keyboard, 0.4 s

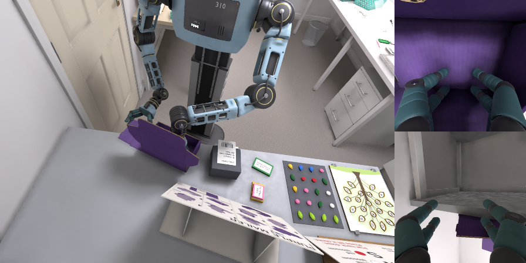R -219 840 619, -46 17 -87, 88 0 -47, 79, tips 19 -47 131, 19 48 131, -19 48 131, -19 -48 131. L -19 781 429, -7 99 -15, 91 0 -41, 40, tips 18 28 131, 19 -28 131, -19 -28 131, -19 28 131. Base. Camera 1582, 8 81 58, 99 -10 0

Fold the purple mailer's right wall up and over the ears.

R> d4 r48 s7 q5
